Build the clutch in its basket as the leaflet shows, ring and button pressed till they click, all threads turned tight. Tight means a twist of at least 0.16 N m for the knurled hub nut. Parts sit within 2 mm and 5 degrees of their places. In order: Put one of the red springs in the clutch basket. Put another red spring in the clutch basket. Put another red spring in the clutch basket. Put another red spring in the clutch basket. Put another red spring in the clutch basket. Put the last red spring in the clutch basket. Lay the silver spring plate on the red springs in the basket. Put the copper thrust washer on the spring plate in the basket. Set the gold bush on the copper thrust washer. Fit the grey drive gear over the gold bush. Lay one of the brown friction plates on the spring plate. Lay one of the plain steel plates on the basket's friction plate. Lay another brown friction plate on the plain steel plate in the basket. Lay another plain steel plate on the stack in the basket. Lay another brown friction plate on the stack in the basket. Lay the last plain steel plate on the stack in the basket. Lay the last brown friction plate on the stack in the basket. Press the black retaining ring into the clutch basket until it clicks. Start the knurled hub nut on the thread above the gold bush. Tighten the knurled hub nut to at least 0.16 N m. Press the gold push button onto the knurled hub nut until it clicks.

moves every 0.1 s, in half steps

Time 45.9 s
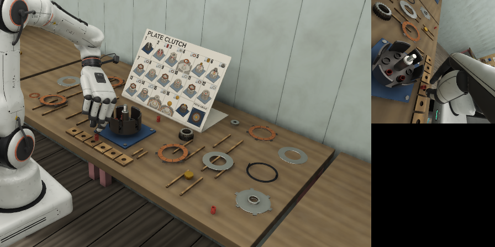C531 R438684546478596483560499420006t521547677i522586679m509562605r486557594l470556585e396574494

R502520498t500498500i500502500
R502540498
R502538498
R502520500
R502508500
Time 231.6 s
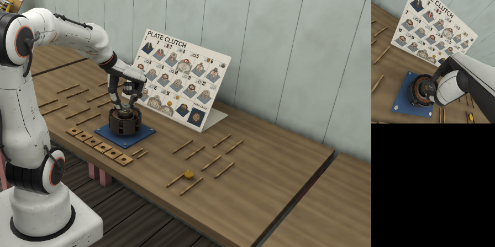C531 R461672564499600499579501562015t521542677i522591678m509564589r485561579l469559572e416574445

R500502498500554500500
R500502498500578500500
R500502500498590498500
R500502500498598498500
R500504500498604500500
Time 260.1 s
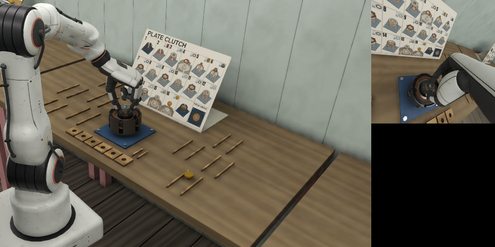C531 R461674564499600501598500522014t521541676i523591677m509561601r486557590l470556581e418573455

R500498502498602500500m500500495r500500496
R500498502496606501500t503514497m500500496r499501496l500501497
R500500500496612501500m500500496r499501496l500500497
R502500500498616502500m500500496r500501496l500501497
R502500500498616502500m500500496r500501496l500501497
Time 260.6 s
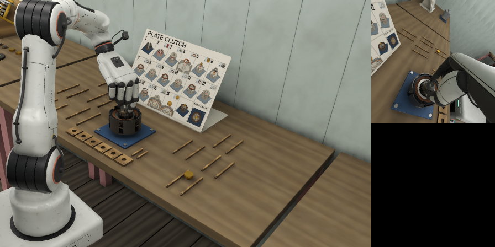C531 R461673564501600502561501421014t520542676i522591677m509562593r486558583l470558575e422578485

R502500498498614502500
R502500498498616502500m500501497r499502498l500501498
R502500498499616504500
R502500498501612504500m500502498r499502499
R502498498501602504500
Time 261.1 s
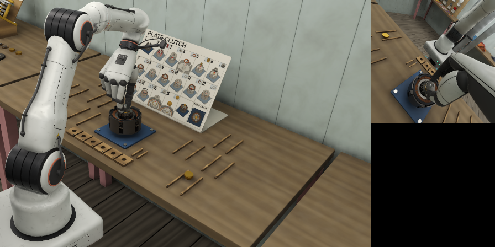C531 R460673564502600500459500409014t520542676i522591677m510563589r485560580l469559573e434587501

R502498498501586504500t502508498i501493498
R501498496502564504500t500501500i500499500m500499501r500499500
R501498496502534502500t500499500i500501500
R501498496502496502500t500499500i500502500
R499498496502464502500t501498500i500502500
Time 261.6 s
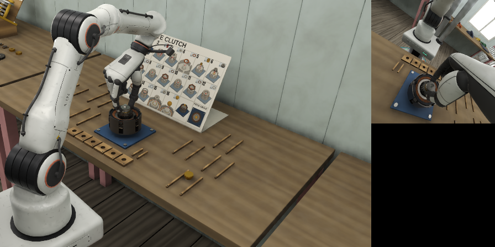C531 R461673564500600500433500425017t519539676i522593677m510563590r486559580l469559573e438587500

R499498496502434502500t501498500i500502500
R500500498500412500500t501497500i500502500
R500500498500396498500t501497500i500502500m500499504r500499503l501498503
R500498498500388498500i500502500m500499508r500499506l500499505
R500496498500384498500i500502500m499498510r500499505l501496506
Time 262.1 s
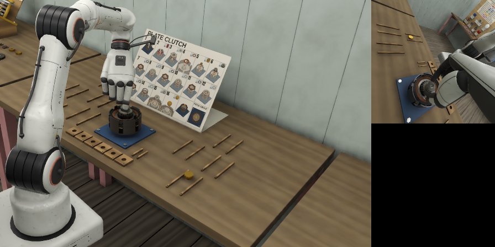C531 R461674564499600501519501402022t521536676i522596677m510561595r486558584l469558576e429584499

R500498498498384496500m499500508r500499508l501498507
R500496498499386496500m499501507
R500496498500386498500r500499506l500501504
R500496498502388498500i500500501m500500503r500500503l501500503
R498496498502390498500m500500502r500500502
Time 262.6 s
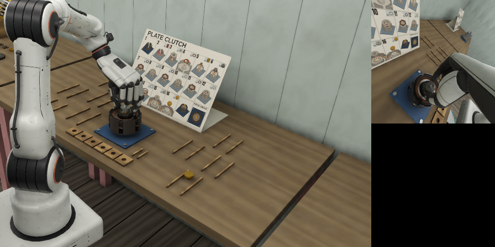C531 R461674564499600499596500471023t521535676i522599678m509561604r486557593l470556584e420575476

R500496498502396500500r500500501
R500496500502398500500
R500496498504404499500
R499496496504414499500t500502500i499496499
R500496498504436499500t500507500i499493499
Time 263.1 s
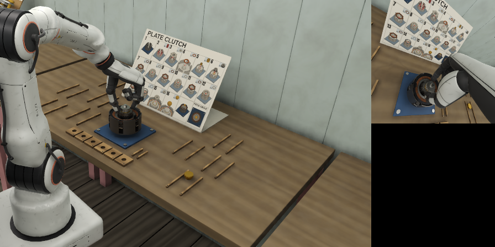C531 R461674564500600498583501556021t521536676i522597678m509561605r486557594l470555584e417573449

R502496500506460499500t501510500
R502496500504480501500t500504500i500495500
Rt500498500i500496500
R502498500i501496500
Rt500507499i500497499
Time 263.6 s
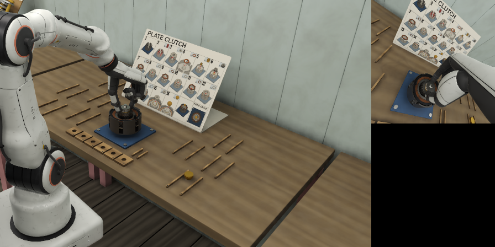C531 R461674564500600499575501566017t521538677i522591678m509561605r486557594l470555584e416574445

R500498498502500500500t501513497i501491497m500500497r500501496l500501497
Rt501513497i501491497m500500495r500500496l501500496
R500500500500504500500t501516496i502487496r500500496l501501496
R500500500500512500500t500510498i501492498m500500495r500500496l501501496
R500500500500520500500t501511498i501491498m500500496r500500496
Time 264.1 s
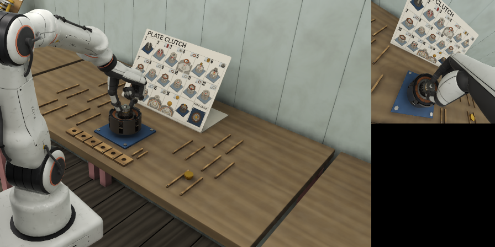C531 R461674564500600500579500562014t520541677i522591677m509562599r486557588l470557579e416574445

R500500500500532500500t502514497i502489497m500500496r500501496l500501497
R502500498500540500500t503516496i502486496m500500496r500501496l500501497
R502500498500546500500t503518495i502484495m500500496r500501496l500501497
R500500500500550500500t504521494i502482494m500500496r500501496l500501497
R500500500498550500500t504523494i503480494m500501496l500501497
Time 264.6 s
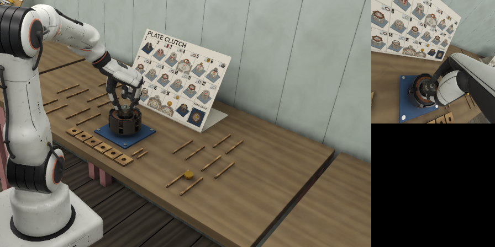C531 R461674564500600501597500525013t520542676i522590677m509562592r486558582l469558574e418573453

R500500500498550500500r499502498
R500500498498550500500m500502498r499502498
R502500498498550500500
R502500500498550500500
R500500500498550500500
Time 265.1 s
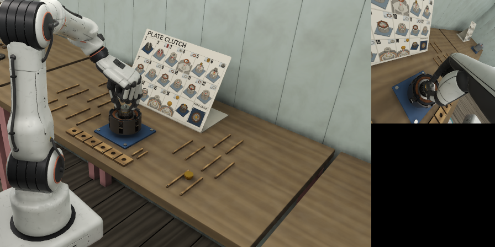C531 R461674564500600501597500478014t519542677i523590678m509564589r486560580l469559573e419574468

R500500498498550500500
R502500498498552502500
R502500498498550502500
R502500498498550500500t506522493m500500499r500501499
R500500498498550500500
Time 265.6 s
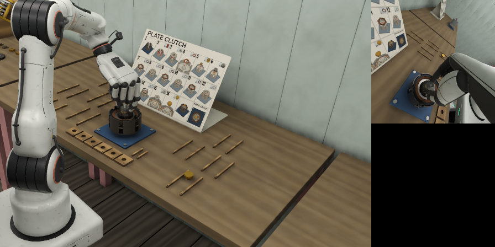C531 R461674564501600500576500435014t520542677i523590678m509564589r486560580l469559572e421577482

R502500498498550502500
R502500498500550502500
R502500498500550502500
R502500498500550502500
R502500498500550502500
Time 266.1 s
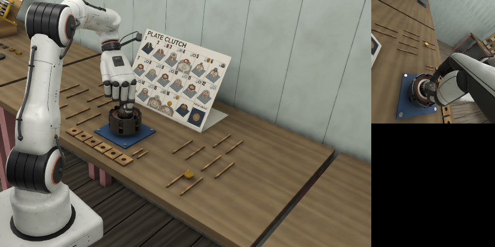C531 R461674564501600501542500409014t519542676i523590678m509564589r486561579l469559572e425581494

R500500498498550502500
R500498498498550502500
R500498498500552502500t509522494
R499500496502546502500
R499498496502532502500
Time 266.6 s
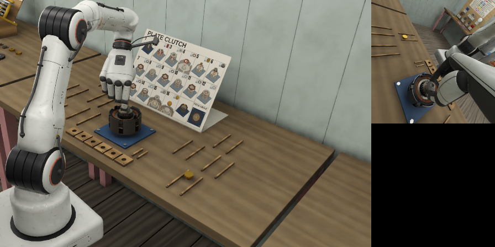C531 R461674564501600500495500400013t517542676i523590678m509564589r486561579l469559572e430585500

R500498498500486500500i501481494
hold
hold
R502498498500502500500
hold
Rt505512497i502489497
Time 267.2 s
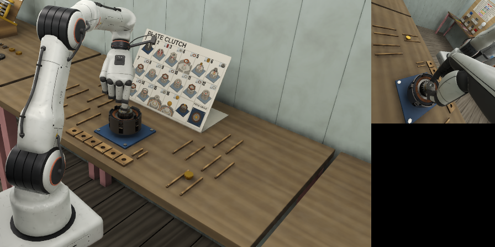C531 R461674564501600500504500400014t520542676i522591678m509564588r486561579l469559572e430585500

R500496498t500501500i500499500
Rt500499500i500501500
R501494496t500498500i499501500
R499492496t501498500i500501500
R500490498t501498500i500502500
R500484498t501495500i500506500m500500503r500498503l500499502
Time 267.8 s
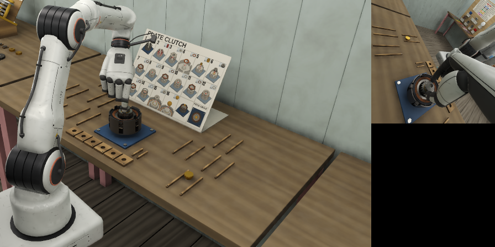C531 R460672564501600500503500400019t520538677i522594678m509564589r486561579l469559572e429585500

R502474498m500498510r500497509l501497508
R507464489500492500500t501497500m500501510r500499507l500499506
R519454475499476496500t501497500i500502500m500499506r500499504l500499503
R535462457501456494500t501498500m500500503r500500503l501498504
R553486439503436492500i500501500m499500503
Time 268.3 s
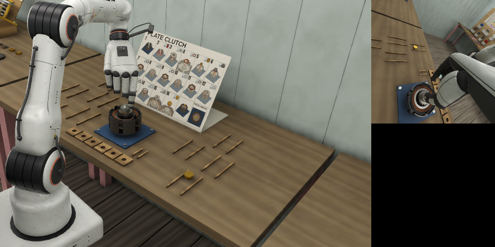C531 R467663558503600501528500404027t521533677i522599678m509562599r486558589l469555581e427581491

R561506428505424489500m499500503r500500503l501499505
R561510428504424487500m500500503r500500503
R558510432507428489500m500500503r500500503
R558514434507432491500m500500503
R556516434507436491500m500500503r500499502
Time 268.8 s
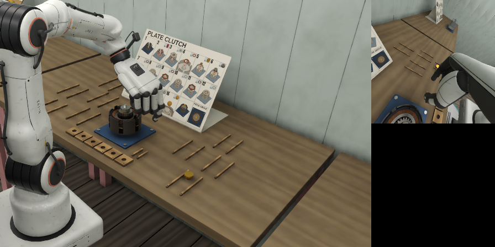C531 R483667540506599511583501444027t521533677i522601678m509562604r486558593l470555584e419573457

R554518437509436493500
R549518443509442493500
R544518448507448493500
R542520450507452495500
R539518457508458497500
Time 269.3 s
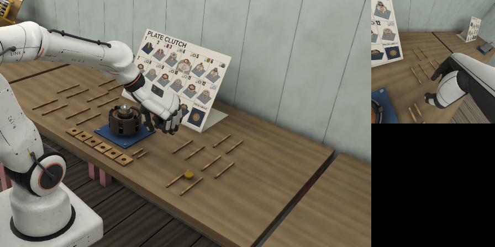C531 R495673526499598521600502494027t521533677i522600678m509562605r486557594l470555584e402577435

R532514466506466497500
R528512468506470497500
R525510473506476497500
R523510475504480498500
R521510479504480498500
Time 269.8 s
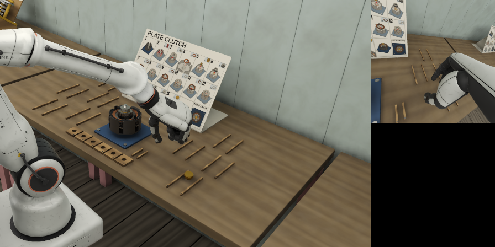C531 R501676520494597524598501520027t521533677i522600678m509562605r486557594l470555584e394578439

R521510479504482499500
R520510479504482499500
R520510479504482499500
R520512479502480500500
R521512479502478502500
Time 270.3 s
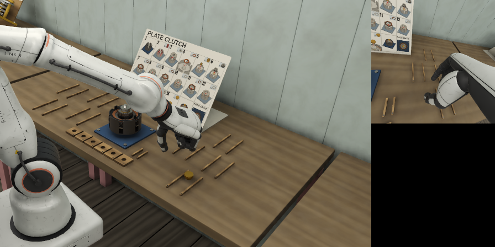C531 R506679515490596525593501537027t521533677i522600678m509562605r486557594l470555584e396576447

R523514479504476501500
R525514477504474501500
R529516472504470501500
R534522467504464501500
R536524465504460503500
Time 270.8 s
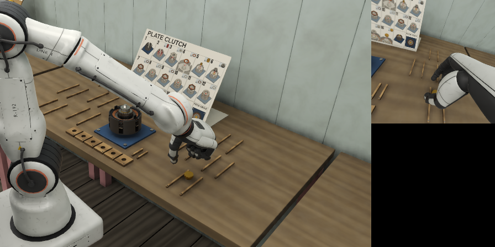C531 R514684507480595524577500564027t521533677i522600678m509562605r486557594l470555584e413573455

R538526465504460503500
R532526468504466503500
R518518482502480504500
R503506496
hold
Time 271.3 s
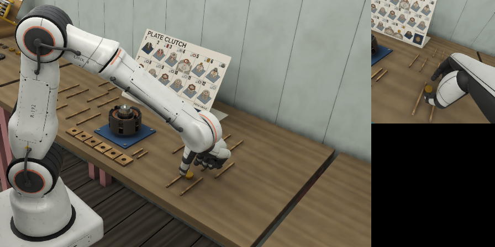C531 R519688502473594522562500578027t521533677i522600678m509562605r486557594l470555584e433574457

R498500500
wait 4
R498500500
hold
hold
R498502500
R499516504
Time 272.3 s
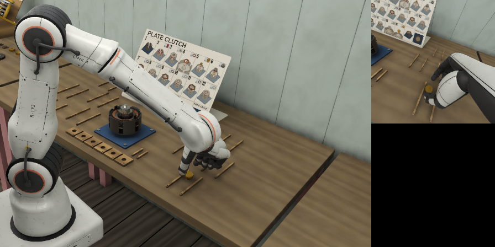C531 R518689502473594522563500578027t521533677i522600678m509562605r486557594l470555584e433574457

R499532506
R499534506
R498524502t500502500i500498500
R498514500500500498500t500504499i500496499m500500499r500500499
R498508498t500502500i500498500m500500501r500501500
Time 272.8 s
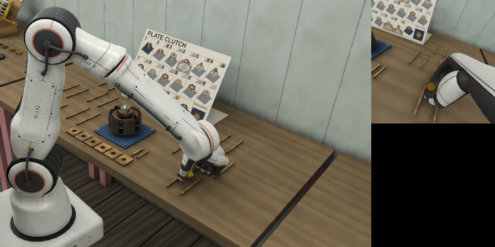C531 R518696503473594521563500578025t521534676i522599678m509562605r486557594l470555584e437575457

Rt500503500i500497500m500499500
Rt500505499i500495499m500500497r500501497l501501497
Rt500498500i499500500m499500500r499500500l501500500
Rt499503500i499497500m500500501r500499501l500500501
Rt499508501i500492501
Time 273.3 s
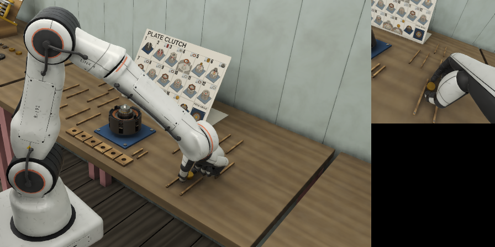C531 R518696503473594521563500578020t522538676i522596678m509561604r486557593l470555584e437575457

Rt499509501i500489501
Rt499507500i500496500
Rt499503498i500498498m500500499r500500499l501500499
Rt500506497i501494497m500500496r500500496l501501497
Rt500509497i501492497l501501496
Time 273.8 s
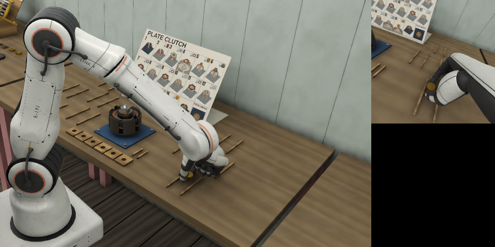C531 R518696503473594521563501578013t522541676i522589677m509562604r486557593l470556583e437575457

Rm500500495r500500496l501501496
Rm500500495r500500496l501501496
Rr500500496
Rm500500496r500501496l500501497
Rm500500496r500501496l500501497
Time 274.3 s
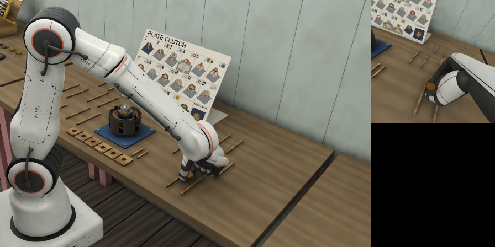C531 R518696503473594521563500578012t522542676i522588677m510562597r486557586l470557578e437575457

hold
R500498502m500500496r499501496l500501497
R500494502m500500496l500501497
R500486500t500507499i501495499m500501496r499501497
R500474498t500504500i500497500m499502498r500502499
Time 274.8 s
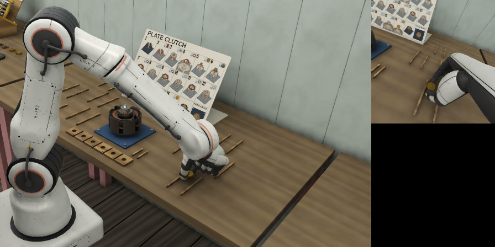C531 R518695503473594521563500578012t521542676i522589677m510562590r486558581l469559573e436575457

R485464512500504500500t500503500i500498500m499501501r500502501l501500501
R462458537500510500500m500500503r500501502l501499502
R439452562500514500500t501503499i501496499m500499504r500500502l501499503
R423446576500518500500t501504499i501495499m500500502l500499501
R421446577500520500500t501505498i501494498r500501499
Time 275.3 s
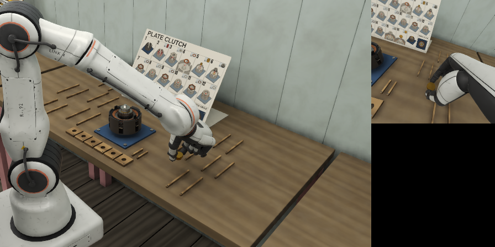C531 R507684515476594523570501571012t522542676i522590678m509562593r486559583l470558575e415573456

R421448577502520500500t501506498i501493498m500501498r499501498l500501498
R427454572502518502500t501507498i501492498m500501497r499501497
R434462565502516502500t501508498i501492498l500501498
R445470558502514500500r500501498
R447474555502512502500i501492498m500500499
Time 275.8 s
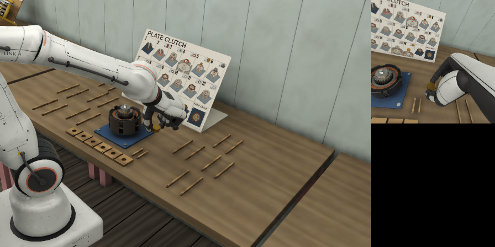C531 R489673534481594527581500558012t522543676i522589678m509564590r485560580l469559573e396577442

R450478551502512502500
R454482546500512502500
R454482546500512502500
R454482548502512502500
R452484549502512502500
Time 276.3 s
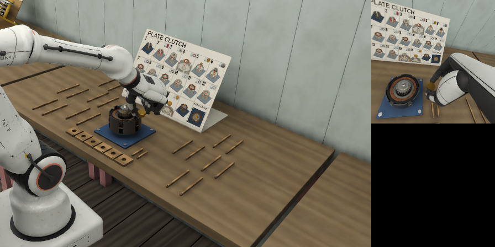C531 R476668548484594529588500548012t522543676i522589678m509564589r486561579l469559573e399579431

R450488549502512502500
R448488553502512502500
R450488551502512502500
R458492546500510502500
R468496532500508502500
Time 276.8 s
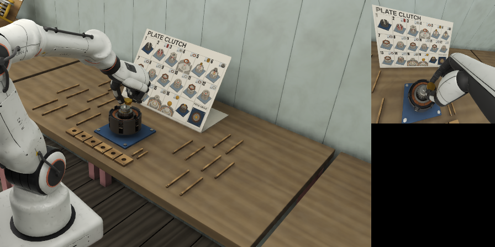C531 R463665561487594532593500538012t522543676i522589678m509564589r486561579l469559573e409577431

R486500516
hold
R502500498
hold
hold
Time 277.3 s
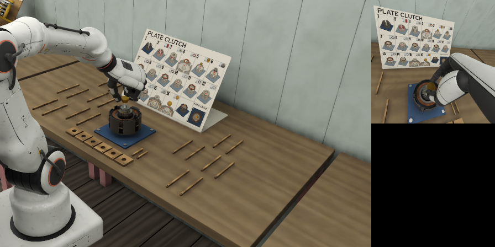C531 R461665563487594532593501536012t522543676i522589678m509564589r486561579l469559573e411577432

hold
hold
hold
R502500498
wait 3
R498504500498500498500
